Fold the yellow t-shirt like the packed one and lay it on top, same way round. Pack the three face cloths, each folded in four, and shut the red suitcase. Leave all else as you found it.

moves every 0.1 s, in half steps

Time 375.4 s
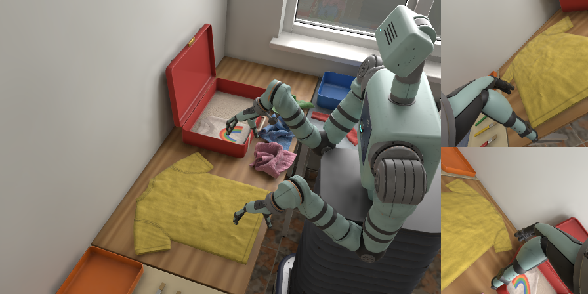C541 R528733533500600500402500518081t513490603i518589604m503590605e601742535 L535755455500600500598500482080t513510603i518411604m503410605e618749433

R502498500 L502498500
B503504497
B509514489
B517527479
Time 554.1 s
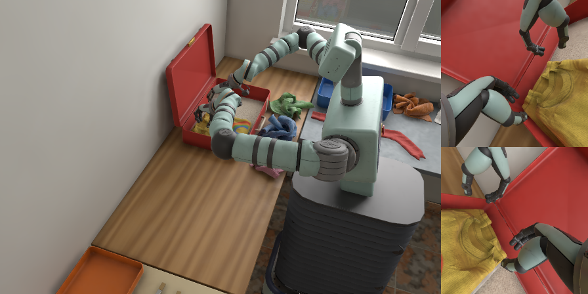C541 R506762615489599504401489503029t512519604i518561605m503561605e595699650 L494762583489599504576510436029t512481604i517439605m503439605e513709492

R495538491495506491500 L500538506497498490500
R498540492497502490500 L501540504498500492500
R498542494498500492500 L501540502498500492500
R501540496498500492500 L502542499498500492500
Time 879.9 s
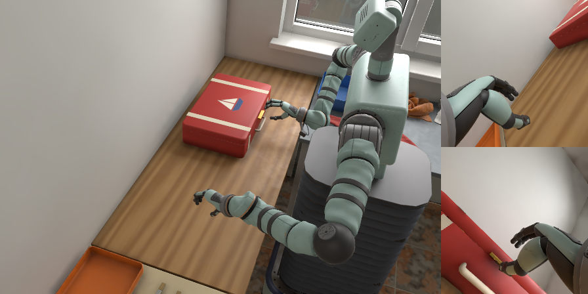C541 R562762604420553527450415517043t512511604i518567605m504567605e636715642 L499754468469592523574538444045t513489604i518432605m503432605e571692392

R520482484498496494500t500498500i500502500m500502500 Lt500502500i500498500m500498500
R518480482498496494500t500494500i500506500m500506500 Lt500507500i500494500m500494500
R518480482498496494500t500498500i500502500m500502500 Lt500502500i500499500m500499500
R516484483498496494500t500494500i500506500m500506500 Lt500507500i500494500m500494500
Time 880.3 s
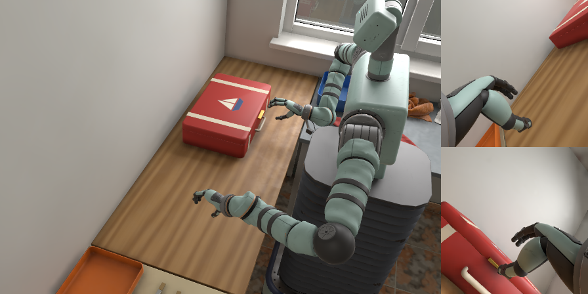C541 R566758600422557524445418516053t512507604i518572605m504572605e638712643 L499754468469592523574538444054t513494604i518427605m503427605e571692393

R514486485498496494500t500498500i500502500m500502500 Lt500502500i500498500m500498500
R514486485498496494500t500493500i500507500m500507500e497488505 Lt500507500i500493500m500493500
R514486485498498494500t500498500i500502500m500502500e495490506 Lt500502500i500498500m500498500
R512488486498498494500t500493500i500506500m500507500 Lt500506500i500494500m500494500
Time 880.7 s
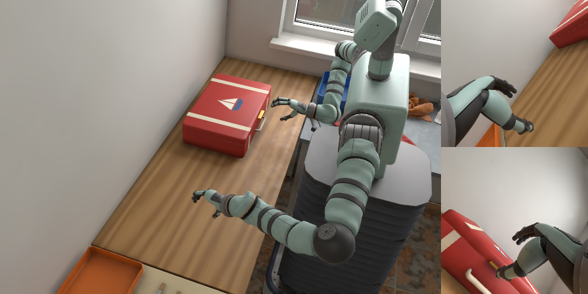C541 R569756597424561521441421516063t512502604i518577605m504577605e638710644 L499754468469592523574538444064t513499604i518422606m503422605e571692393

R512488486498496492500t500498500i500502500m500502500 Lt500503500i500498500m500497500
R512488486498496492500t500493500i500507500m500507500 Lt500506500i500494500m500494500
R511490488498496494500t500498500i500502500m500502500 Lt500503500i500498500m500497500
R508492491499496496500t501495500i500505500m500505500 Lt500504500i499496500m500496500
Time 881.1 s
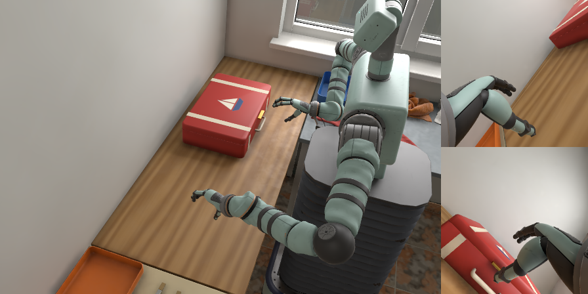C541 R571754594427566518436425516074t512496605i518583605m504583605e639708645 L499754468469592523574538444075t512505604i518417606m503417605e571692393

R506494492499498498500
hold
Rt500499500
hold
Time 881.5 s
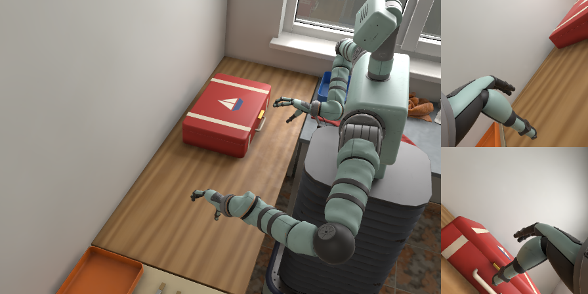C541 R572753592428567518435425515080t513493604i518586605m504585605e639708645 L499754468469592523574538444079t512507604i517414605m503415605e571692393

hold
hold
hold
hold
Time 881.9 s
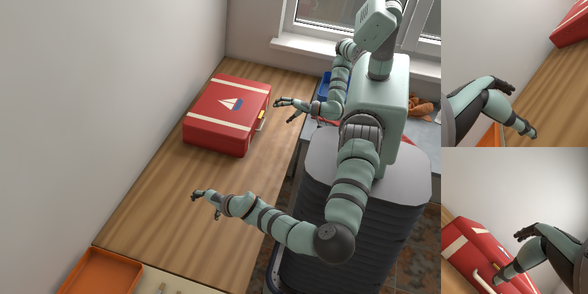C541 R572753593427567518435425515080t513493604i518586605m504585605e639708645 L499754468469592523574538444079t512507604i517415605m503415605e571692393

hold
hold
hold
hold
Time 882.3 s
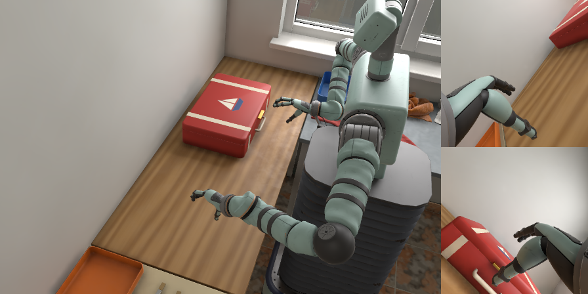C541 R572753593427567518435425515080t513493604i518586605m504585605e639708645 L499754468469592523574538444079t512507604i517415605m503415605e571692393

done
